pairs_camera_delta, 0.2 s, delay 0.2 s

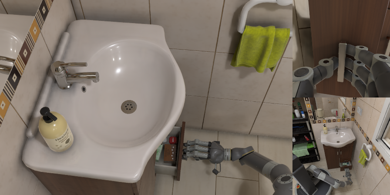R 202 265 1711, -98 -4 22, -16 -55 -82, 5, tips 0 -15 175, 30 14 178, 0 13 177, -30 14 177. Camera 1709, -5 -54 -84

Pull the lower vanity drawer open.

position x=+75 y=+6 z=-10 rotation rx=-0.1 ry=-0.2 rz=+0.0 grip=-5 thumb thumb_x=+0 thumb_y=+18 thumb_z=-9 index index_x=+0 index_y=-9 index_z=-4 middle middle_x=+0 middle_y=-9 middle_z=-4 ring ring_x=+0 ring_y=-10 ring_z=-4
